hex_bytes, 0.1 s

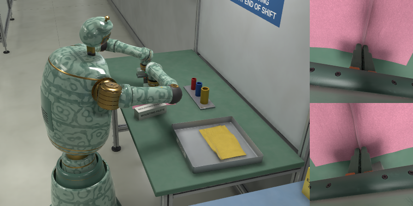R -3 1034 1764, 0 100 0, 98 0 20, 2. L -49 1034 1970, 1 100 -1, -98 1 -20, 3. Base. Camera 1048, 0 50 86, 100 0 0

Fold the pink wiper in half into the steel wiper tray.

800800800800800800FEA800800800800800800F59800800800
